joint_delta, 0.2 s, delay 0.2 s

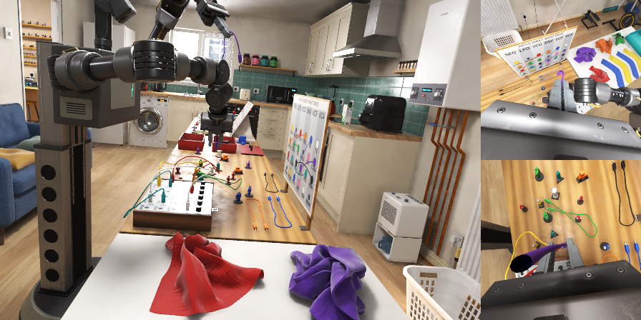R joints 99 30 -96 100 -60 22 66, 524 -86 986, -9 49 -86, 99 17 0, 24. L joints 151 -4 -105 78 -56 24 -22, 538 -110 1366, 61 -35 -71, -50 -87 0, 2. Torso joints 704. Base. Camera 711 -1260 1215, -7 97 -23, 99 10 10

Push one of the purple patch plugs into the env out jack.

R506492493491491499496500 L500501500501500500500498
